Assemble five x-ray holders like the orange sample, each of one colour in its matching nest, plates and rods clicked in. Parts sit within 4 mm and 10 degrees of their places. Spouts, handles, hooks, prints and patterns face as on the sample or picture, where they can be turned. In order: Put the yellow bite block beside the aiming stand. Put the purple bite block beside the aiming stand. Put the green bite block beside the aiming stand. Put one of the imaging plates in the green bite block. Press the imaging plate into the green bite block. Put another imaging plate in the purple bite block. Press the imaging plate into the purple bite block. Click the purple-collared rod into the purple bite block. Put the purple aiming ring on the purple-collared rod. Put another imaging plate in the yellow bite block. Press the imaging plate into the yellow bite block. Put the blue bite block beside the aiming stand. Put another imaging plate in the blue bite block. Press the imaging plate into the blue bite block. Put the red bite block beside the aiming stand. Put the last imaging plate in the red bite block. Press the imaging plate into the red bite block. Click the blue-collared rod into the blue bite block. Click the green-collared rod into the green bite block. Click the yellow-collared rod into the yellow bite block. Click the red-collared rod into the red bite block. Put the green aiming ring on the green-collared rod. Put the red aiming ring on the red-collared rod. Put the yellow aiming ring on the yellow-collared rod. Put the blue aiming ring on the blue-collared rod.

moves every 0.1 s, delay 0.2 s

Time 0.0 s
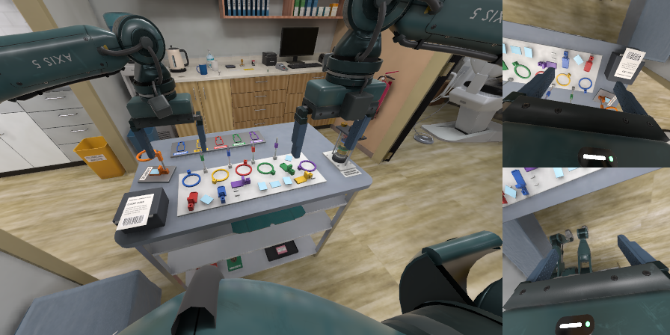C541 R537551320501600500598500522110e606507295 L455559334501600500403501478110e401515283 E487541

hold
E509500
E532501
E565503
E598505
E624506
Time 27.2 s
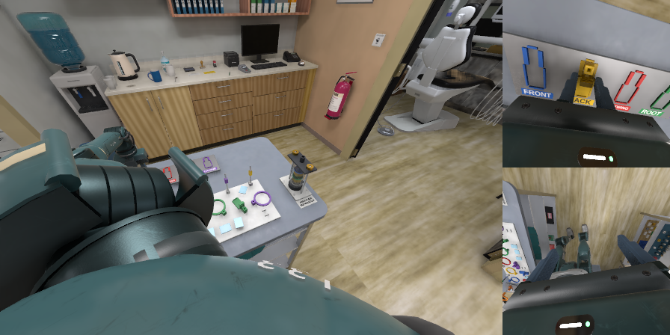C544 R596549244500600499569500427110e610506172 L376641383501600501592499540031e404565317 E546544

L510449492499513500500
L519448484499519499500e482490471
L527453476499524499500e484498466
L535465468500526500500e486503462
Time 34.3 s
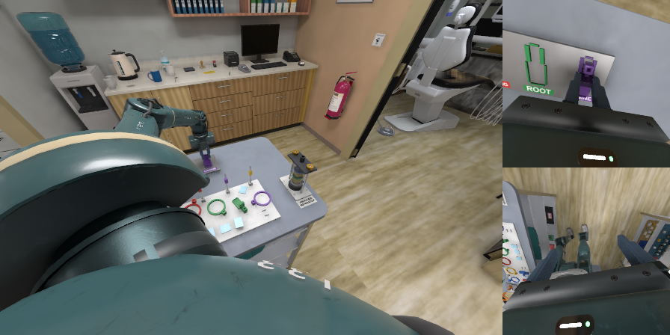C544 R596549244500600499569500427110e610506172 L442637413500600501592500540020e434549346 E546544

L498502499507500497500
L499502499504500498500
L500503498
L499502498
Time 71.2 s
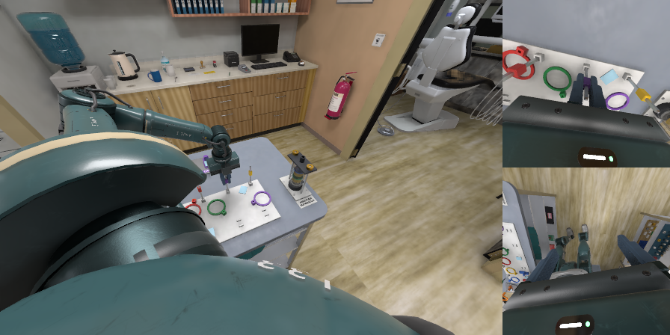C544 R596550244500600499569500427110e611506172 L474628364500600500591500541011e414540335 E546544

L493474512
L484471526
L477475537
L472481544500501500500
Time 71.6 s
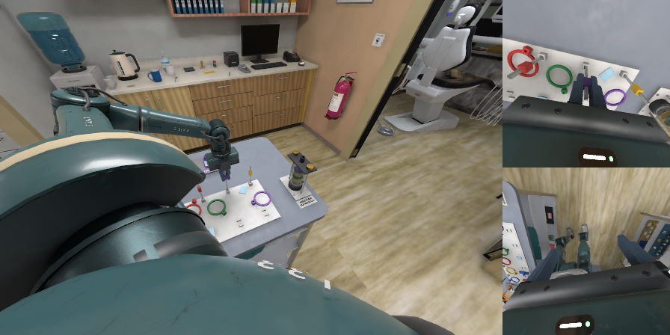C544 R596550244500600499569500427110e611506172 L473622366500600500591500541011e412539333 E546544

L471485547
L471487548
L470489548
L470492548500500501500
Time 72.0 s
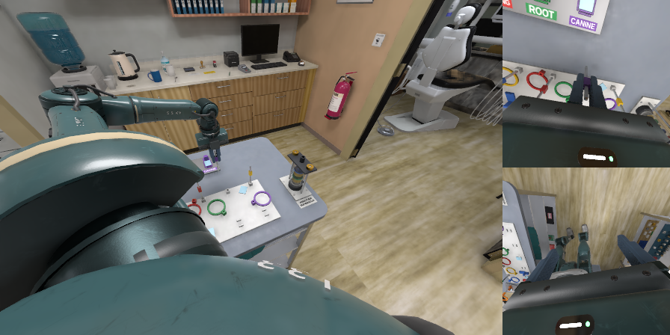C544 R596550244500600499569500427110e611506172 L462613384501600499592499540011e411539332 E546544

L469497549
Re500500499 L470502547e530502521
L474512541
L479519535
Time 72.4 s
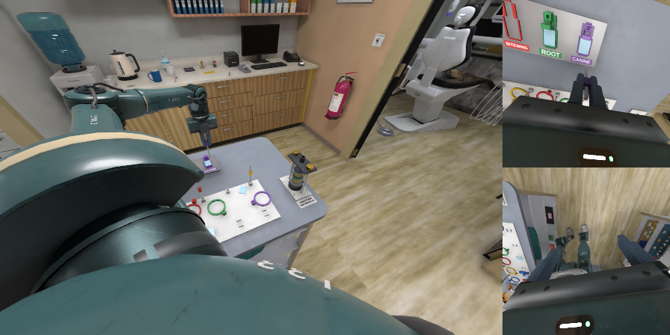C544 R596550244500600499569500427110e611506172 L449609404501600498592500540011e419540338 E546544

L487525520
L495521508
L499512502
L500504500
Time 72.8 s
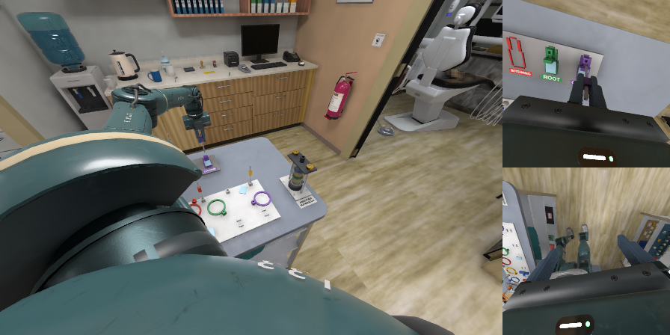C544 R596550244500600499569500427110e610506171 L440616418501600498592499540011e433544346 E546544

L500501500
hold
hold
hold
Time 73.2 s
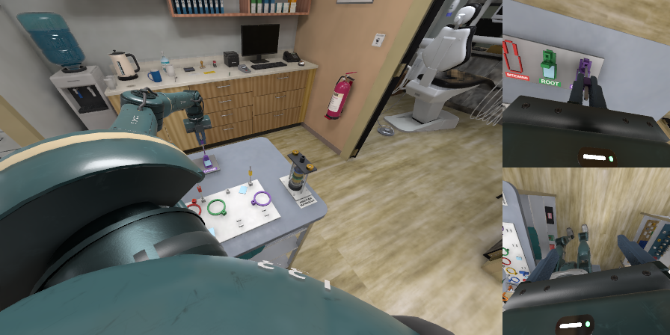C544 R596550244500600499569500427110e611506172 L440620418501600499592500540011e435545347 E546544

L500502499
L500505499
L499506499
L500505499
L500504500
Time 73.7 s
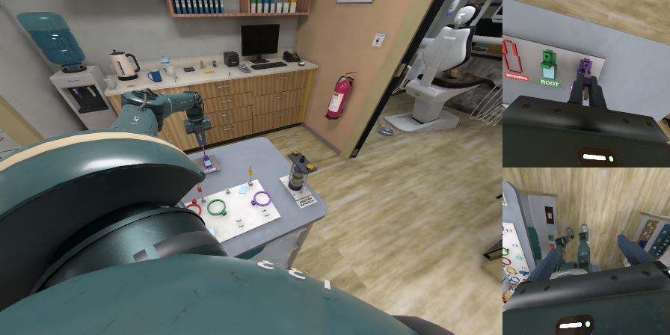C544 R596550244500600499569500427110e611506172 L440621418501600499592500540011e435546347 E546544

L500505500
L500506500
L500506500
L500506500
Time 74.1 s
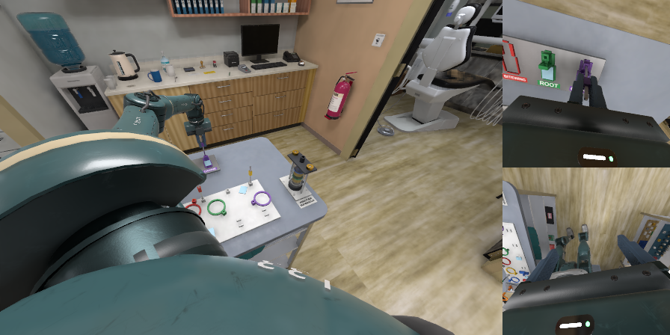C544 R596550244500600499569500427110e611506172 L440623418501600499592500540011e435547347 E546544

L500506500
L500504500
hold
hold
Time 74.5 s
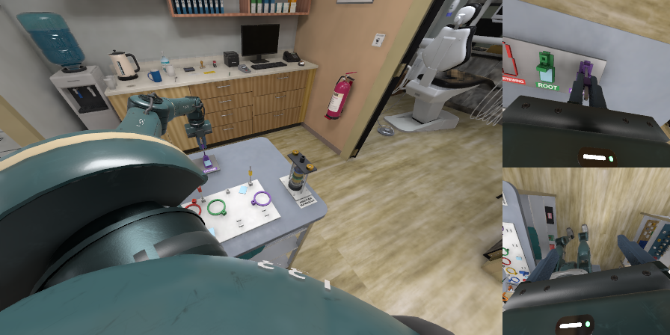C544 R596550244500600499569500427110e611506172 L440626418501600499592500540011e437548347 E546544

L500503500
L500507499500501500500
L500510499
L500514498499501501500
L500518498498501501500
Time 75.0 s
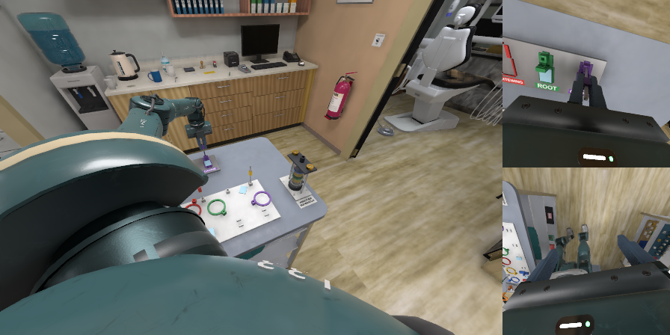C543 R596550244500600499569500427110e610506172 L440626418501600499592499540011e437549347 E546544

L500520497
L500520497
hold
hold
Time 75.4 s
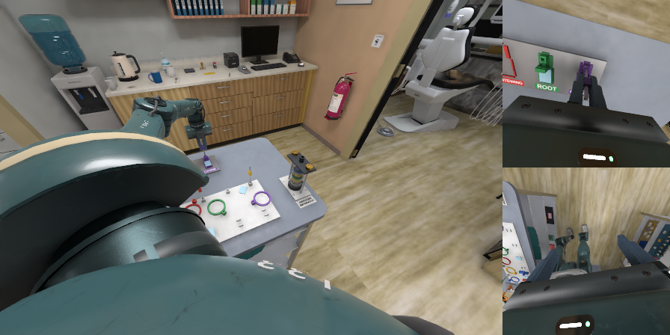C543 R596550244500600500569500427110e610506173 L439627419501600500592499540011e438550349 E546544

L500510499
L500502500499500500515
L500500500
hold
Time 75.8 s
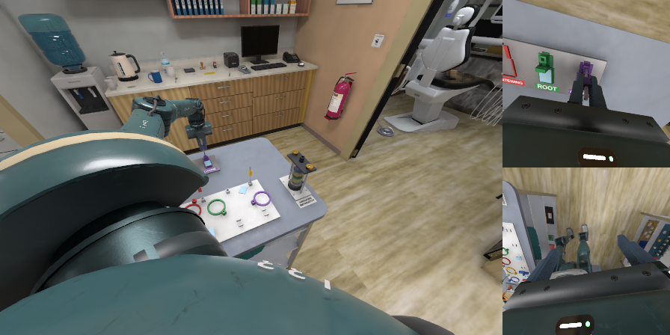C543 R596550244500600500569500427110e610506172 L440626418501600499592500540012e438549348 E546544

hold
hold
hold
hold
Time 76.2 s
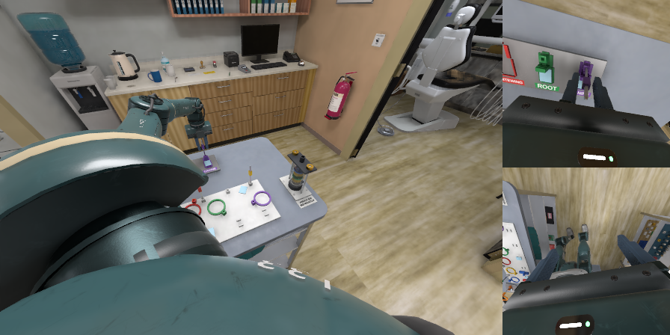C544 R596549244500600499569500427110e610506172 L440626418501600499592499540026e436548347 E546544

L500500500
hold
L500498500
L500488500
L501474500
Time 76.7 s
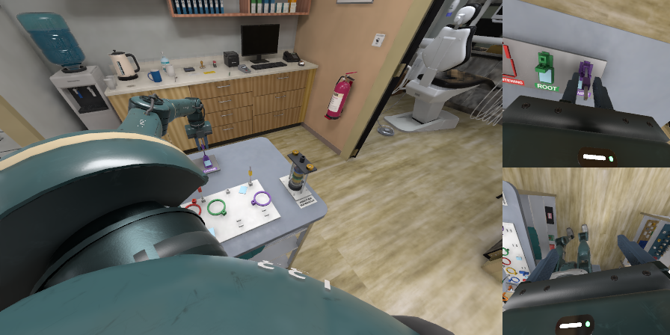C544 R596549244500600499569500427110e610506172 L440626418501600499592499540026e437549347 E546544

L505459495
L512452487500499500500
L522464475500497500500
L532479465500497500500
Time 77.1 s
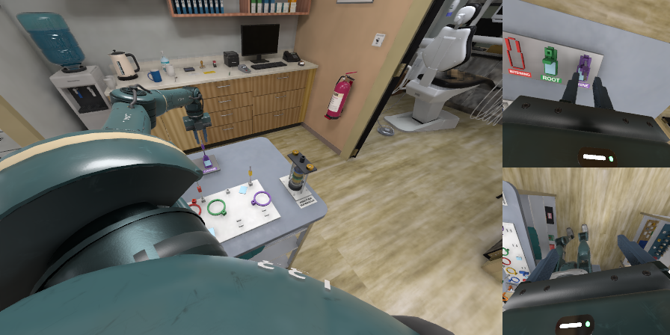C544 R596550244500600499569500427110e610506172 L441613416501600499592499540026e431543345 E546544

L538496458500497500500
L541508454499497500500
L541516454499497499500
L542521454499497499500
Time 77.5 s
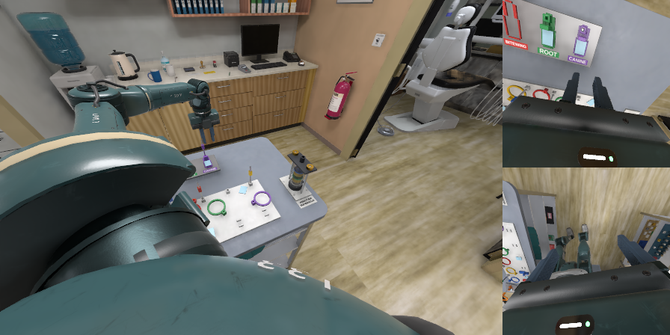C544 R596550244500600499569500427110e611506172 L455606402500600500590500544026e419539338 E546544

L540523454499496500500
L540523454499496500500
L540523455499497500500
L540523456500497500500
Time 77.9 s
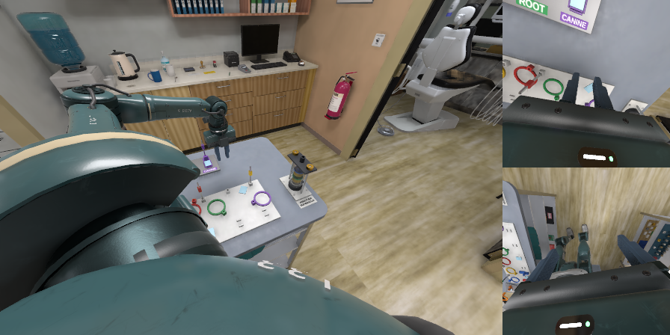C544 R596550244500600499569500427110e611506172 L472614382500600500587500549026e416540336 E546544

L539524456500497500500e519504514
L538525456499497500500e525503516
L536525460500497499500
L532527464500497500500
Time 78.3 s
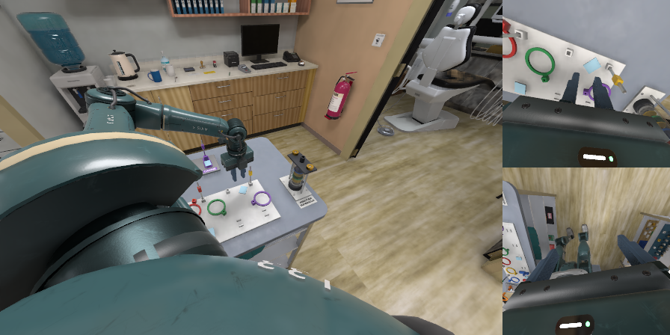C544 R596550244500600499569500427110e611506172 L489624364500600500585500552026e422542341 E546544

L522526474
L512522486
L504513495
L501505498
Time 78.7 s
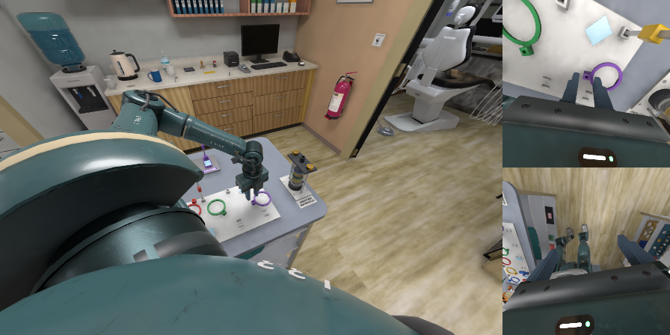C544 R596549244500600499569500427110e610506172 L501635350499600500584500555026e435545347 E546544

hold
hold
L501504501
L501508501501500499500
L501511500
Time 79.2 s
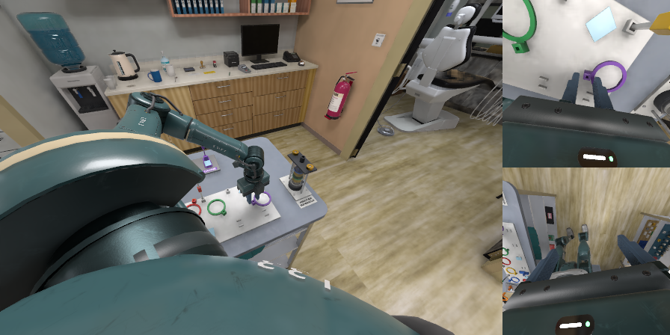C544 R596549244500600499569500427110e610506172 L502638350500600500584500555026e437547347 E546544

L500510500
L500507500
L500503500
L500501500
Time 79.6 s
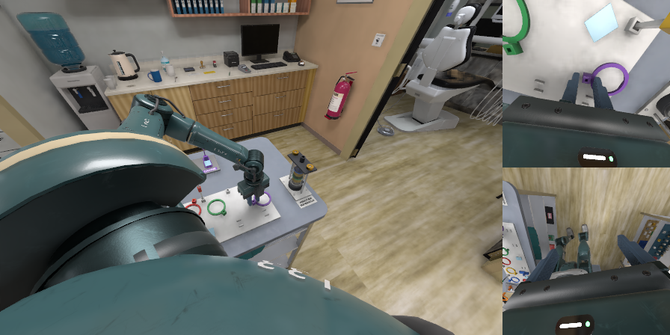C544 R596549244500600499569500427110e611506172 L502642350500600501584499555026e438548348 E546544

hold
L500500500500500500481
hold
hold
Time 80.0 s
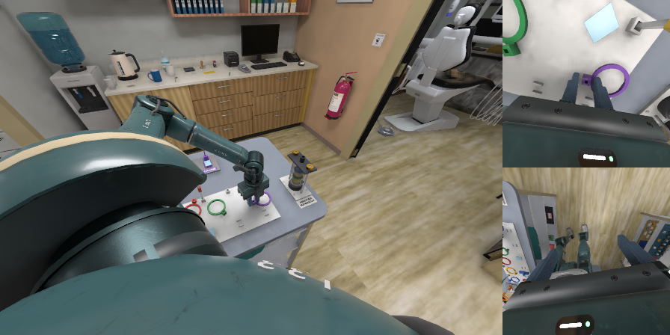C544 R596549244500600499569500427110e611506172 L502643350500600501584499555026e438548348 E546544

hold
hold
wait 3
L500492500
L500481501500501500500
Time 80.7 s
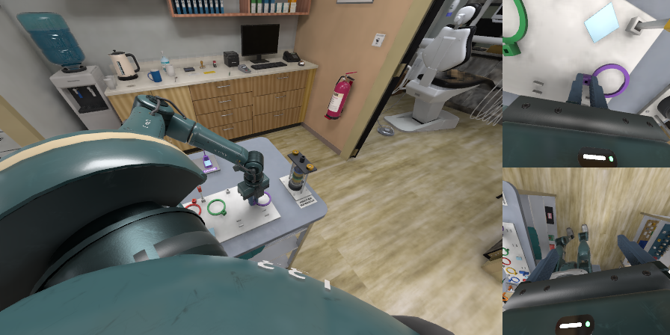C544 R596549244500600499569500427110e611506172 L502643350500600501584499555014e438548348 E546544

L498466504500507500500
L494455507500513500500
L489451513500520500500
L483452520500526501500
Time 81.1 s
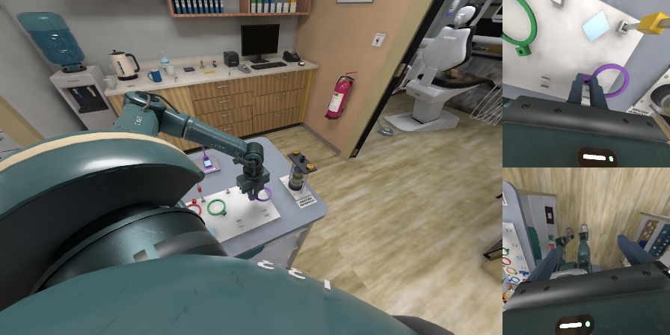C544 R596550244500600499569500427110e610506172 L501632351501600501587499549014e435546347 E546544

L476458527499529501500
L470465533499530500500
L466476538500529500500
L463482542500529500500
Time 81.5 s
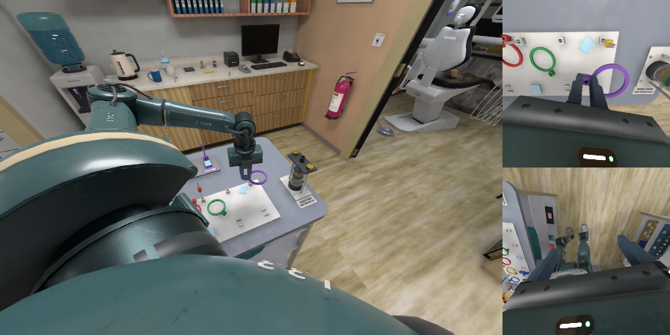C544 R596550244500600499569500427110e610506172 L493613360500600500599499513014e424540342 E546544

L463489543500529500500
L462493543500530500500
L461495543501530500500
L461496543501530501500
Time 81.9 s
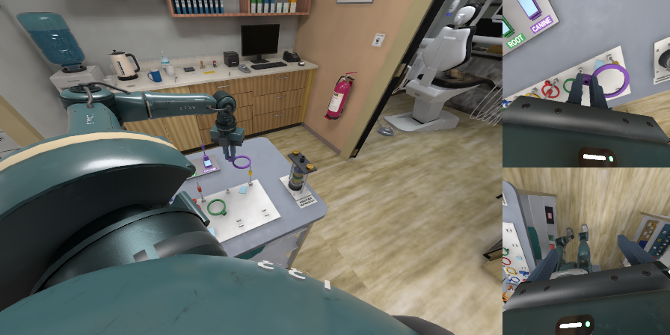C544 R596549244500600499569500427110e611506172 L477606377501600500596499471014e416539336 E546544

L461497543500529501500
L461498543500530501500
L461499543501530500500
Re500500499 L461500544501529500500e518498513
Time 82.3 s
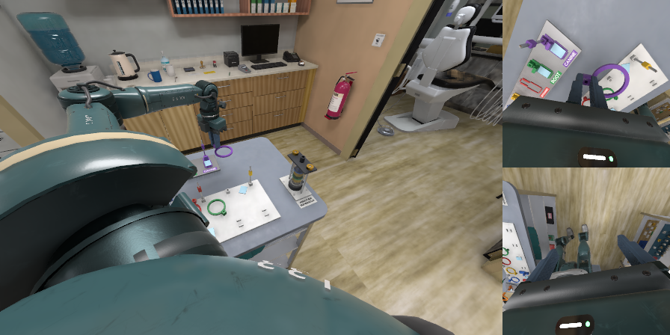C544 R596549244500600499569500427110e611506172 L460604396500600499575499434014e416539336 E546544

L465503540500523501500
L470506536501517501500
L479513524501510501500
L489514513501505501500
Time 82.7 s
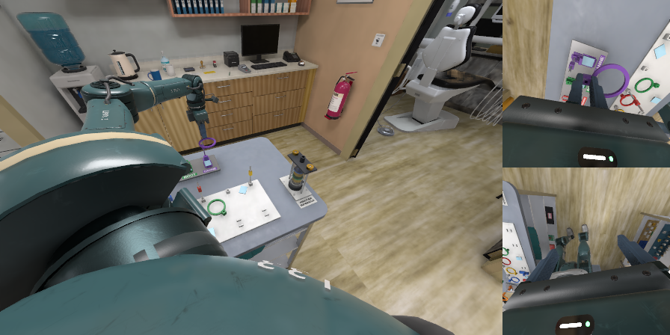C544 R596549244500600499569500427110e611506172 L444604413501600499546498411014e423539341 E546544

L496509505
hold
hold
L500501500
